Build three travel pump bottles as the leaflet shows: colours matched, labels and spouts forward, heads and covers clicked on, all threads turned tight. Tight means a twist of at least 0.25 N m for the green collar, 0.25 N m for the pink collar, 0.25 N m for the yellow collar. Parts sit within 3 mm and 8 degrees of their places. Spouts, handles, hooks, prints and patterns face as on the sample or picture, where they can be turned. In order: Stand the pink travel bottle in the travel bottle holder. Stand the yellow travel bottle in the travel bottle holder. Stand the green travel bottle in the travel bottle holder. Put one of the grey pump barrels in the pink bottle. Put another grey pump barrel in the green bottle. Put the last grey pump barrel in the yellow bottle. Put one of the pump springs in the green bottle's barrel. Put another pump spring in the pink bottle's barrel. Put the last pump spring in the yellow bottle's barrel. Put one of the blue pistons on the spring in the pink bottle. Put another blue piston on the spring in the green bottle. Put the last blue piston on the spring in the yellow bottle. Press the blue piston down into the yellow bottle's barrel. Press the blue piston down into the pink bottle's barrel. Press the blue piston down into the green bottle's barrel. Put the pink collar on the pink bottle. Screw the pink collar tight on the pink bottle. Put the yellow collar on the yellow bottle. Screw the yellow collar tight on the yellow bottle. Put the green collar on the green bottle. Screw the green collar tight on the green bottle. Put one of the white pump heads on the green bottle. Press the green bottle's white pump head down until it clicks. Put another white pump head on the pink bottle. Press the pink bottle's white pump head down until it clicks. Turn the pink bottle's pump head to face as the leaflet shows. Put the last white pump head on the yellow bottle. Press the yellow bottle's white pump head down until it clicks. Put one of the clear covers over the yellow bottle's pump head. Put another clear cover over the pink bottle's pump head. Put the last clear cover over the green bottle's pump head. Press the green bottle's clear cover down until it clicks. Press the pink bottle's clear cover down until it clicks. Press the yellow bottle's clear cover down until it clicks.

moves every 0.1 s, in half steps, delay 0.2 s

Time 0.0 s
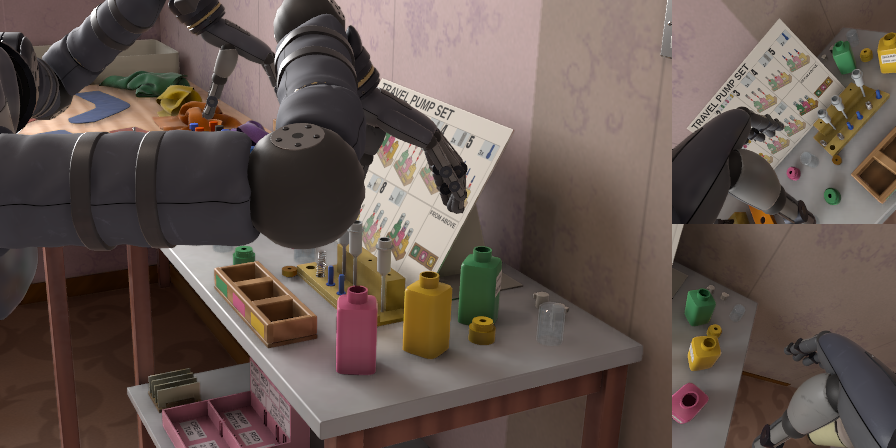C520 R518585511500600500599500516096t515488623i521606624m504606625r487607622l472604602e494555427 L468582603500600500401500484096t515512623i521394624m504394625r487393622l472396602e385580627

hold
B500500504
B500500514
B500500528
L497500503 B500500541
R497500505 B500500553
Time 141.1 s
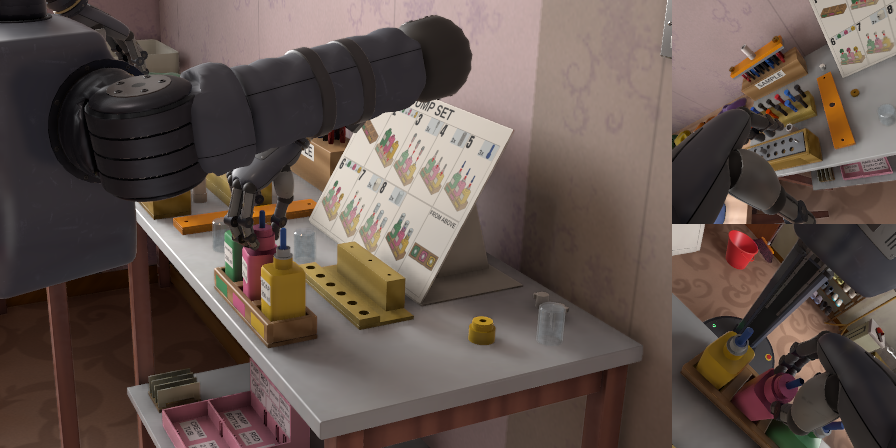C520 R475618568499600500420499439026t509527623i523567625m508569626r489543556l478542551e526547520 L408582647500600500427500431096t515512623i521394624m504394625r487393622l472396602e326581621

R497498503500502500500
R499498502500510500500
R500500500500516500500t513542479i496479492m503480490
R500498500502512500500
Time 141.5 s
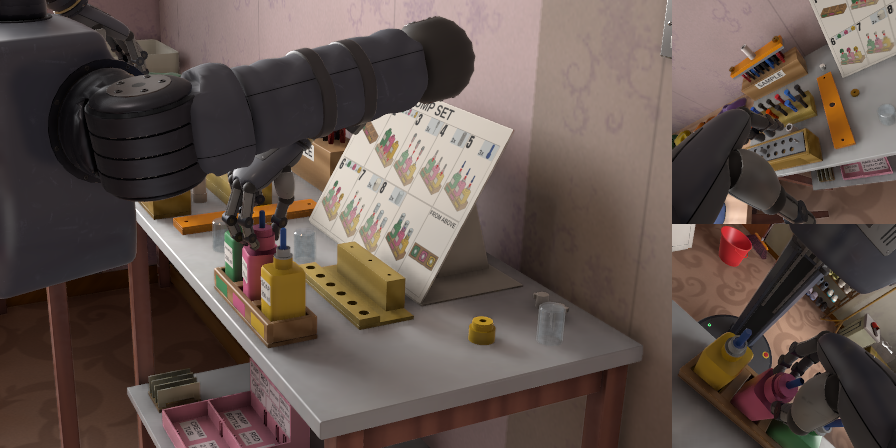C520 R475618568499600500419499441025t510527624i525567625m502567625r489543556l478542551e526547519 L408582647500600500427500431096t515512623i521394624m504394625r487393622l472396602e326581621

hold
Rt514541480m500478489
hold
hold
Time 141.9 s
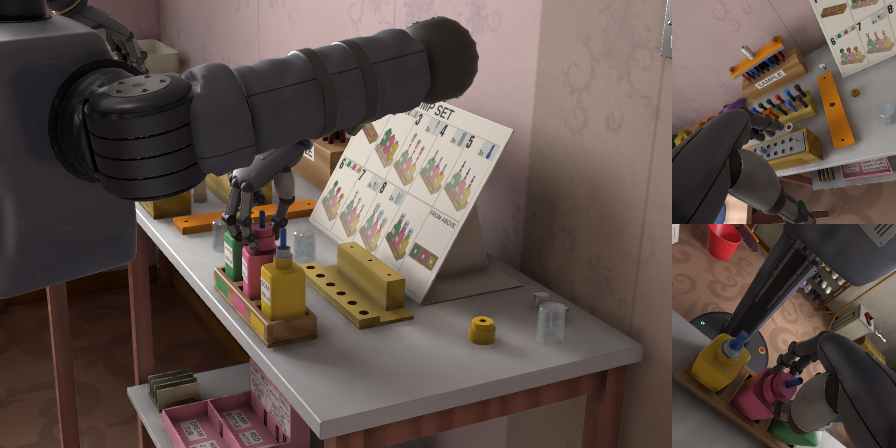C520 R475618568499600500416499446025t510528623i526567625m505568625r489543556l478542551e527547518 L408582647500600500427500431096t515512623i521394624m504394625r487393622l472396602e326581621

Rt515542480i494478492m501478490
hold
hold
hold
R498498500500514500500
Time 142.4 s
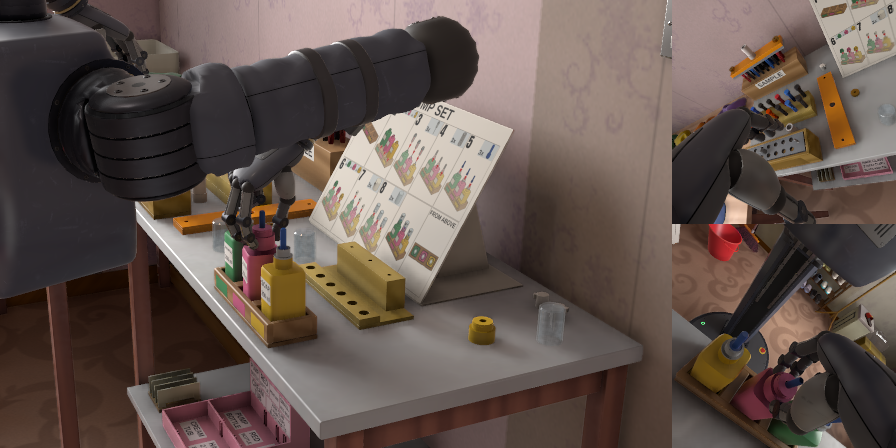C520 R475618568499600500416499446025t512527624i525568625m504568625r489543556l478542551e527547518 L408582647500600500427500431096t515512623i521394624m504394625r487393622l472396602e326581621

R498498500500524500500t514542479
R500498500500518500500
hold
R498498500500504500500
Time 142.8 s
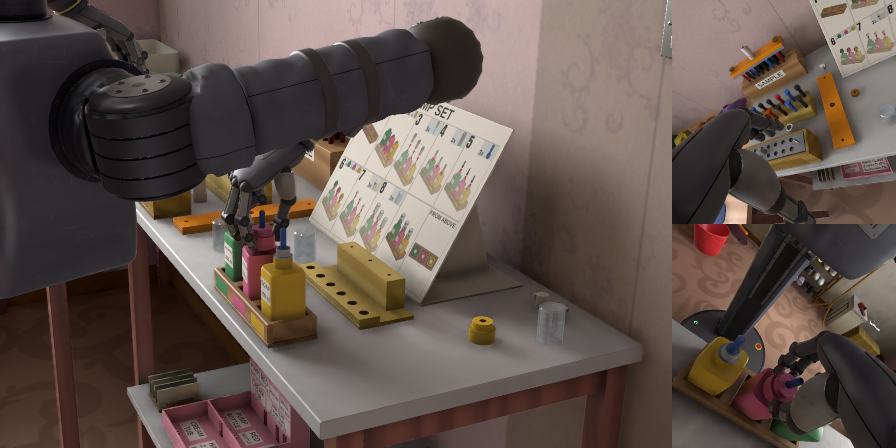C520 R475618568499600500411499454025t512527624i525567625m504568625r489543556l478542551e528547516 L408582647500600500427500431096t515512623i521394624m504394625r487393622l472396602e326581621

hold
R500498500500500500500t514540481i496479492m501480491r500501500
R498498500500480500500t514533487i496483494m501484493
R498498500500458500500t514525491i496487496m501487495e480498536
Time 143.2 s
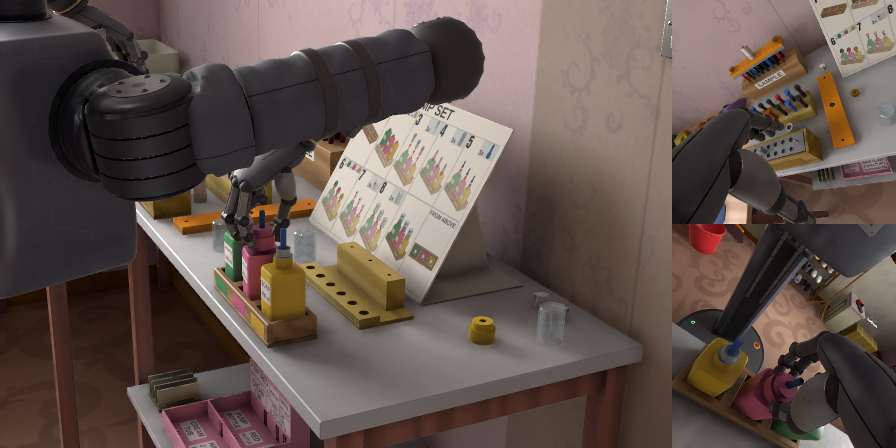C520 R475618568499600500411499455025t513527624i525567625m504568625r489543556l478542551e528547515 L408582647500600500427500431096t515512623i521394624m504394625r487393622l472396602e326581621

R500498500500448500500t512520494i497489497m501490496
R500498498500452500500t506516495i497490497m502492497
R501498498500470498500t501513497i498491498m502494498
Rt498512497i498492498m501495498
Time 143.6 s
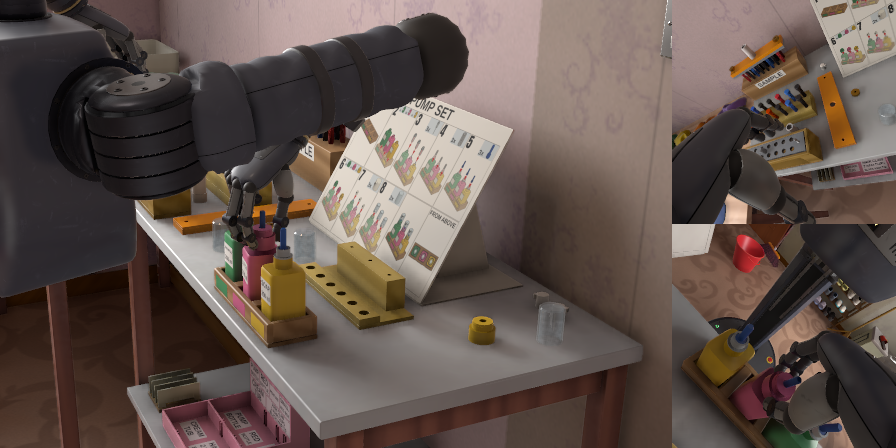C520 R475618569499600500429499430027t521526624i524569625m504567625r490543556l478542551e525547521 L408582647500600500427500431096t515512623i521394624m504394625r487393622l472396602e326581621

Rt497511498m501496499
Rt497509498i499494498m501498499
Rt497509498i499494499
Rt498509498
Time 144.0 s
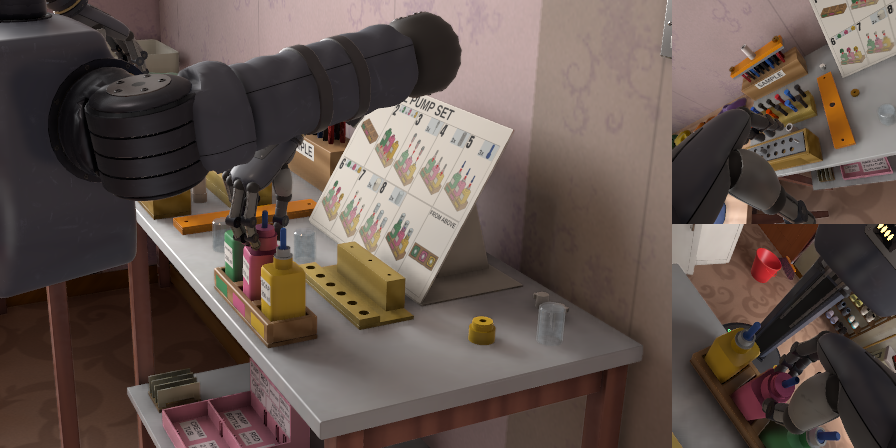C520 R475618568500600500435500424028t520524624i523569625m506567625r490543556l478542551e523547524 L408582647500600500427500431096t515512623i521394624m504394625r487393622l472396602e326581621

Ri500495499
Rt499508499
R500500498500498500500t499506499i499496499m500497499r500500501
R500500498500490500500r500499501l501500501
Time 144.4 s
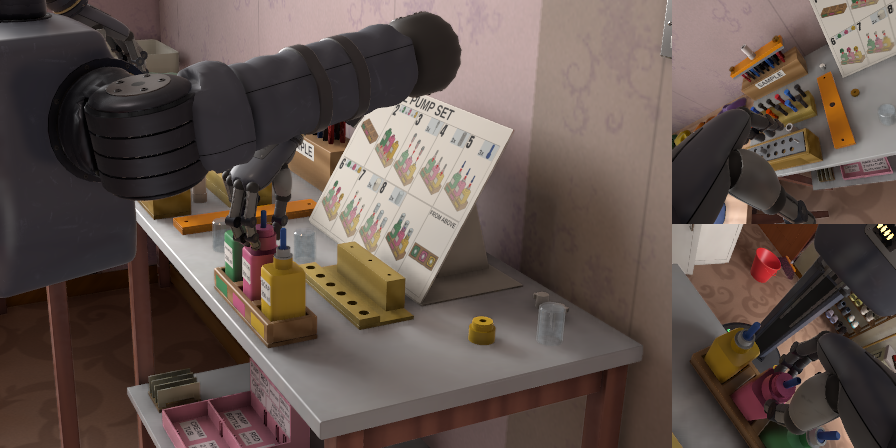C520 R475618568500600500435500424029t517525624i524569625m506568625r490543556l478542551e523547524 L408582647500600500427500431096t515512623i521394624m504394625r487393622l472396602e326581621

R500500500500484500500r500499502l501499501
R500500500500488500500l501499501
hold
hold
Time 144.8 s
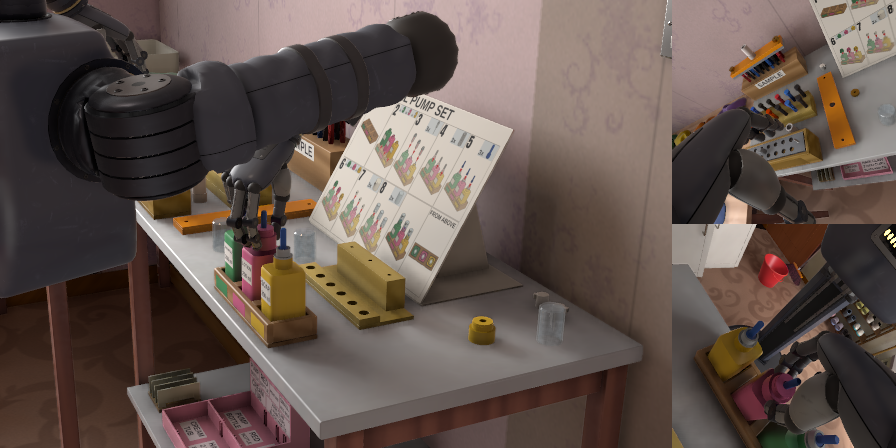C520 R475618568500600500441500419029t517524625i523569625m506568625r490542557l478541552e522547525 L408582647500600500427500431096t515512623i521394624m504394625r487393622l472396602e326581621

hold
Rt498507499l500500501
Rt499503500i500498500m500499500
Rt501500500i500501500m500499500l500500499
Rt501499500i500502500m500501500l500500499
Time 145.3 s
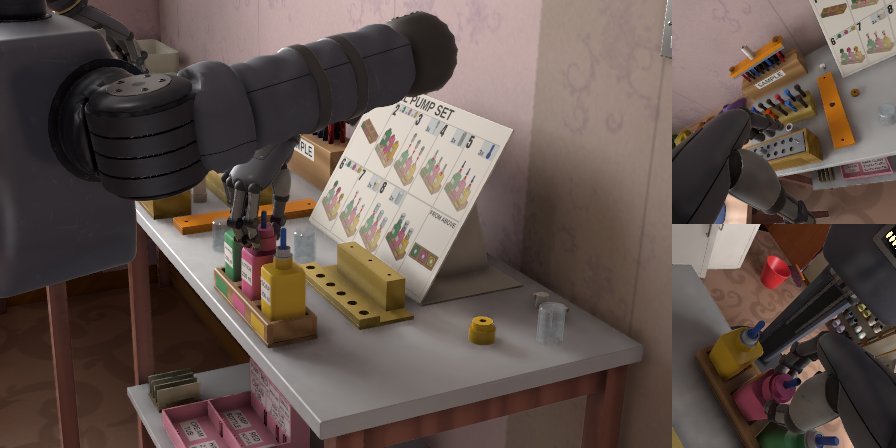C520 R475618568500600500442500419030t516524625i523569625m506568625r490542558l478541553e522547526 L408582647500600500427500431096t515512623i521394624m504394625r487393622l472396602e326581621

Rt501498500i500503500m500503500
Rt500496500i500504500m500504500
Rt500494500i500505500m500506500r500500502l501500502
Rt499496500r500499505l501499504
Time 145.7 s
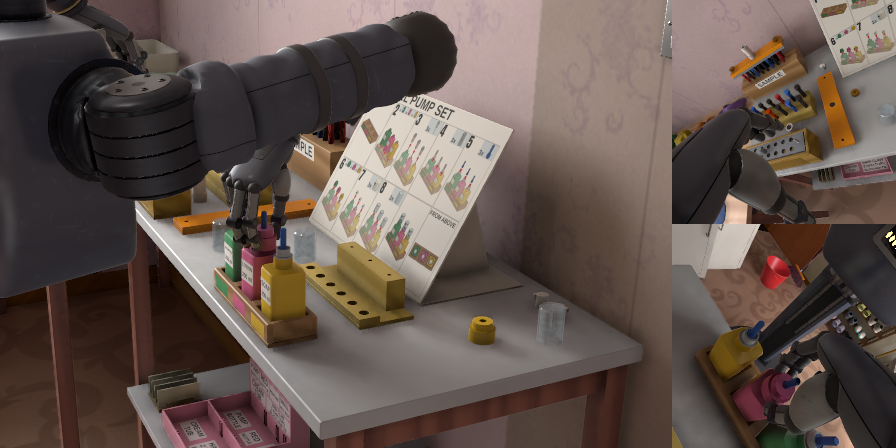C520 R475618568500600500442500419033t517522625i523571625m506570625r490542558l478541552e522547526 L408582647500600500427500431096t515512623i521394624m504394625r487393622l472396602e326581621

Rl500499503
Rr500499504
Rr500499503l500500502
Rr500500502
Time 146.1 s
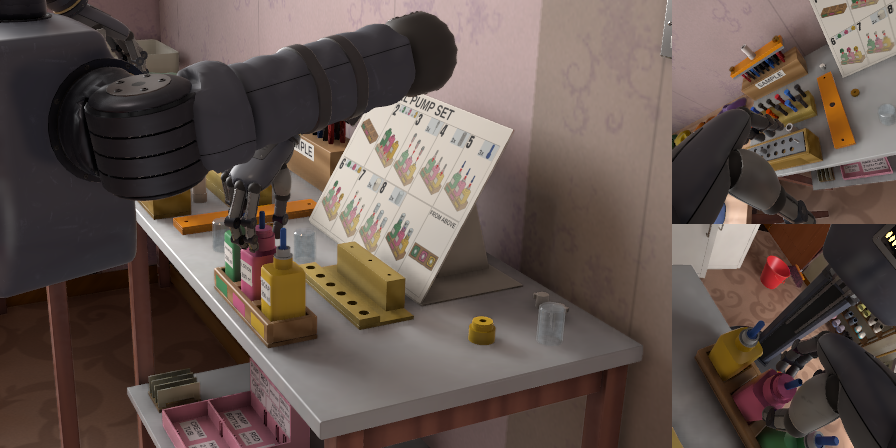C520 R475618568500600500442500419043t516517625i523576625m506576626r490541562l478540555e522547526 L408582647500600500427500431096t515512623i521394624m504394625r487393622l472396602e326581621

Rr500500502
R500488500l501500502
R500468500
R500450500
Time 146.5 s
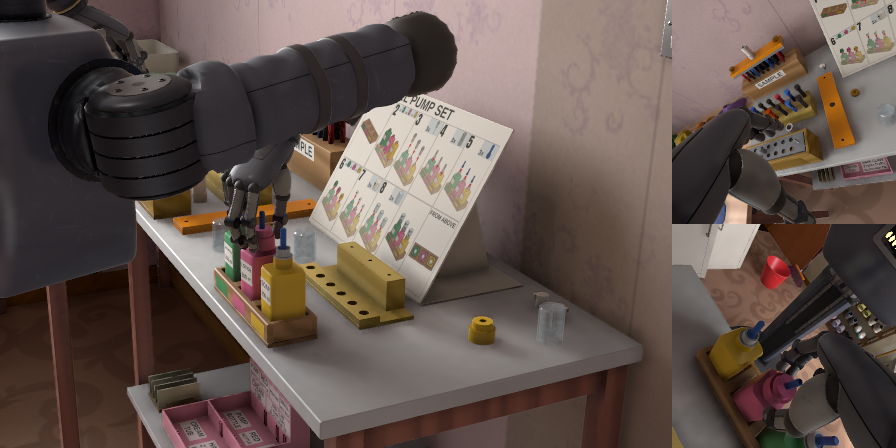C520 R475618568500600500442500419044t516517625i523576625m506576626r490541566l478540557e522547526 L408582647500600500427500431096t515512623i521394624m504394625r487393622l472396602e326581621

R500438500t499500499
R516440496500488500500
R544456487500466500500
R567476481500450500500
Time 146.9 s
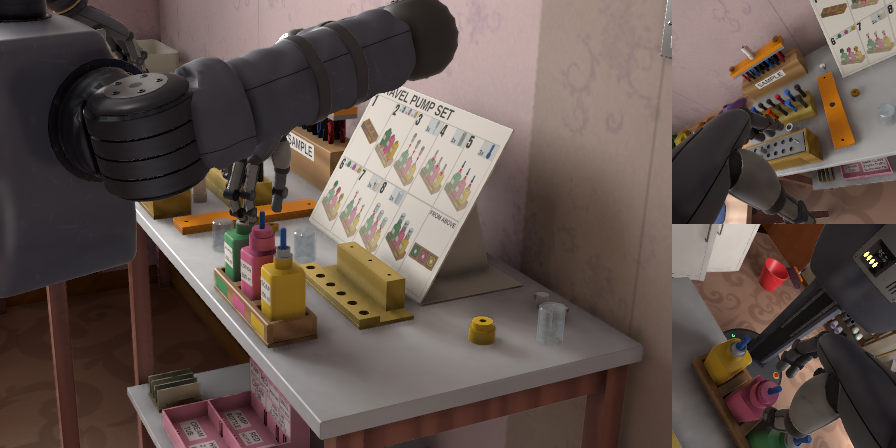C520 R475606568500600500442500418044t515517624i523576625m506576626r490541566l479540559e522542524 L408582647500600500427500431096t515512623i521394624m504394625r487393622l472396602e326581621

R581496480500440500500e503482487
R587512478500436500500e495460487
R587518476500436498500e490446484
R587522476500436498500e495458481
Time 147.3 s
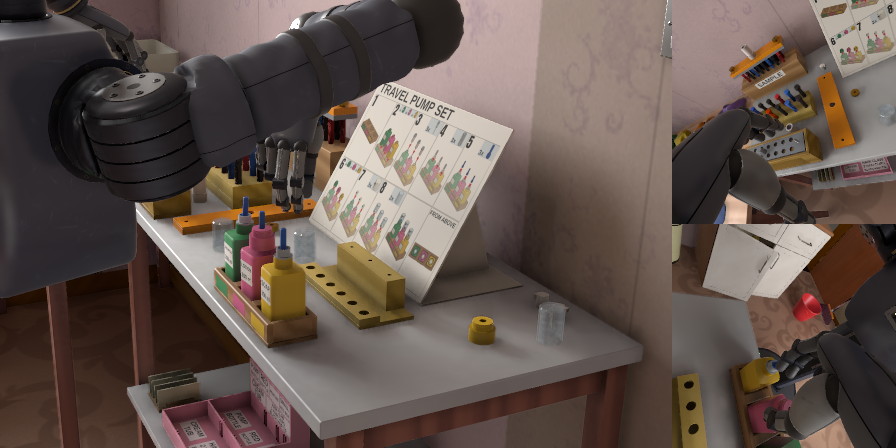C520 R490602564499600500477500403044t515517624i523576625m506576626r490541566l479540559e523538521 L408582647500600500427500431096t515512623i521394624m504394625r487393622l472396602e326581621

R587526476500434498500e508484475
R589530476500434500500e518500467
R591534475500436500500
R589536476500436498500
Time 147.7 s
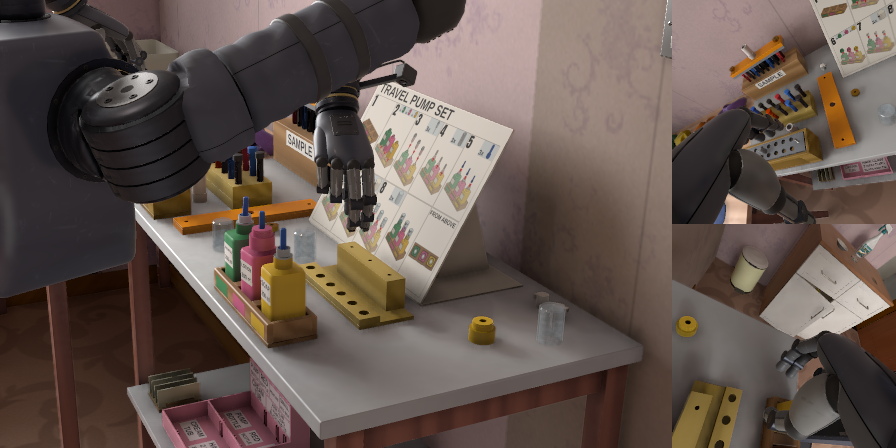C520 R509607559499600500525500403044t515517624i523576625m506576626r490541566l479540559e523530516 L408582647500600500427500431096t515512623i521394624m504394625r487393622l472396602e326581621

R587540476500434498500
R587544476501434498500
R587548476502434500500
R585554477500436500500e531540428
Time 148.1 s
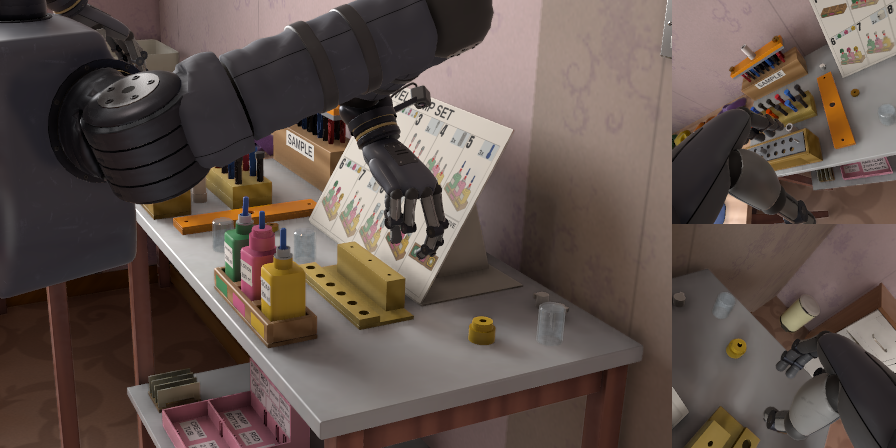C520 R530616554500600499571500430044t515517624i523576625m506576626r490541566l479540559e530533503 L408582647500600500427500431096t515512623i521394624m504394625r487393622l472396602e326581621

R581560478500440500500e532556422
R565562481502450500500e526560430
R543556489501468498500e516552457
R519540495501484498500
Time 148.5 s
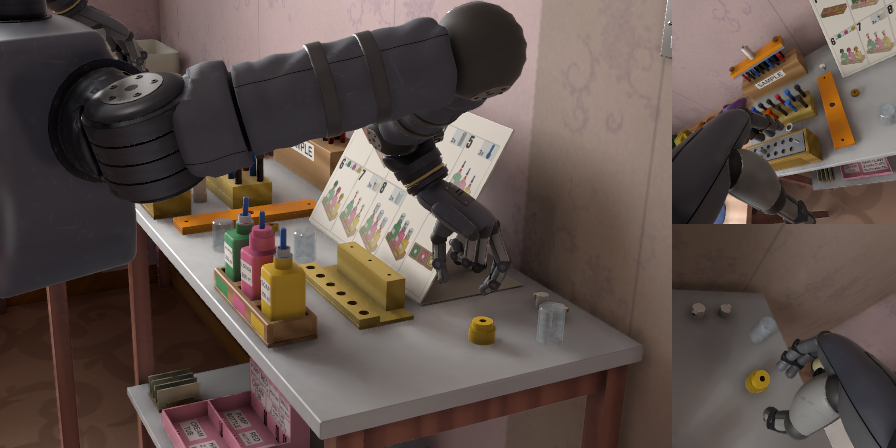C520 R545627549499600499593501463044t515517624i523576625m506576626r490541566l479540559e534540491 L408582647500600500427500431096t515512623i521394624m504394625r487393622l472396602e326581621

hold
R500504500
hold
hold
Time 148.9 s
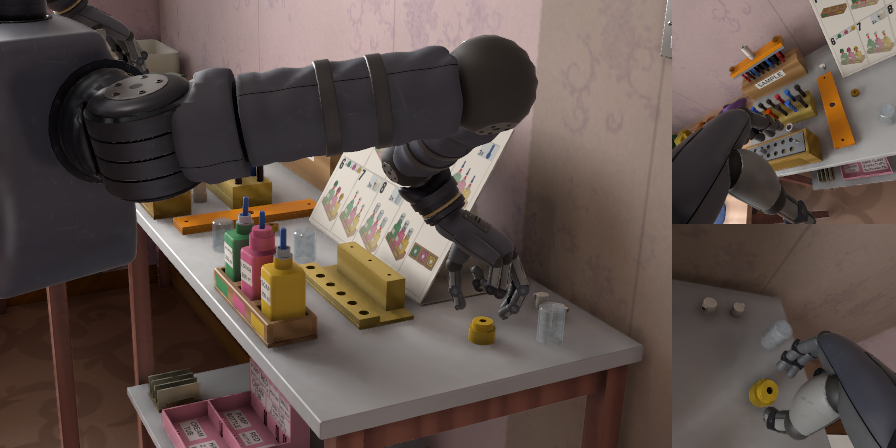C520 R549633549500600499596500473044t515517624i523576625m506576626r490541566l479540559e537547486 L408582647500600500427500431096t515512623i521394624m504394625r487393622l472396602e326581621

hold
hold
R500502502
hold
hold
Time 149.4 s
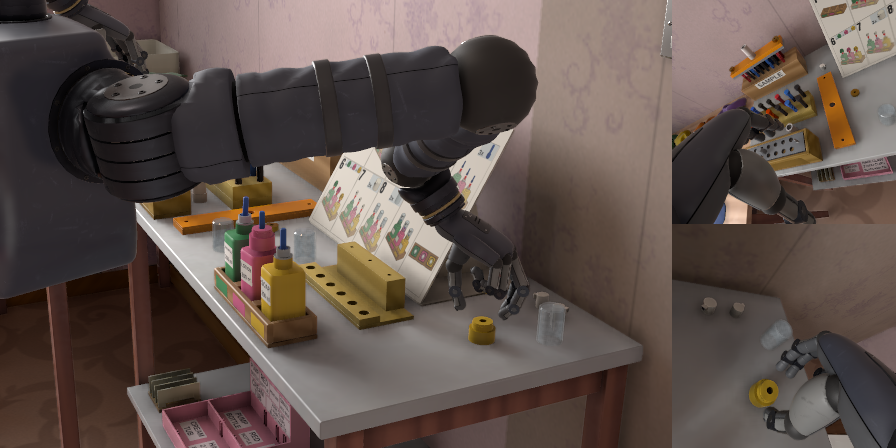C520 R550634548500600500596500473044t515517624i523576625m506576626r490541566l479540559e537547486 L408582647500600500427500431096t515512623i521394624m504394625r487393622l472396602e326581621

hold
R500512500
R498522500500498500500
R498528500
